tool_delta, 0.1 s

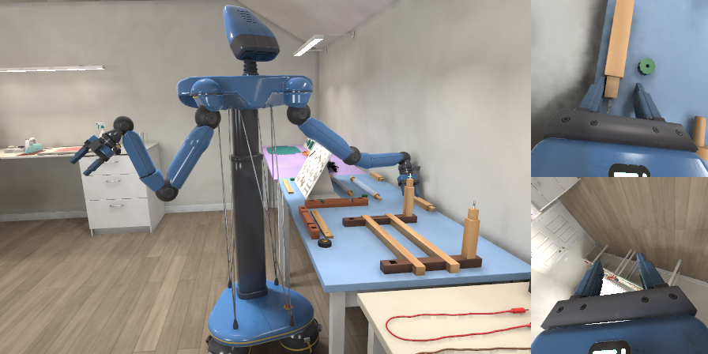R -713 234 1267, -67 65 -36, 73 64 -22, 60. L 742 528 1680, 4 82 -56, -100 0 -6, 52. Base. Camera 1371, -1 23 97, 100 3 0

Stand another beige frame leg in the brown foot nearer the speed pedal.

R500500500 L500500500500500500460 B500500500
